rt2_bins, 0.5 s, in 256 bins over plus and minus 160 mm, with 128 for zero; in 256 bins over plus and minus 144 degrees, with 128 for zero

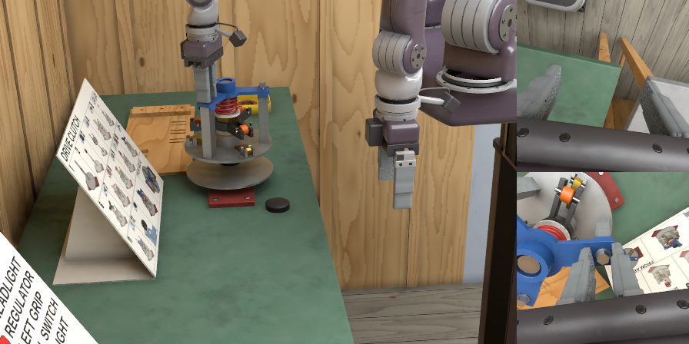R 512 -185 242, -1 0 -100, 43 90 0, 23. L 230 330 250, 0 0 -100, 0 100 0, 94. Base. Camera 539 1545 856, -7 -90 -42, -100 9 -3

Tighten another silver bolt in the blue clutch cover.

0 129 128 128 128 128 183 193 128 128 128 128 128 128 0 128 128 128
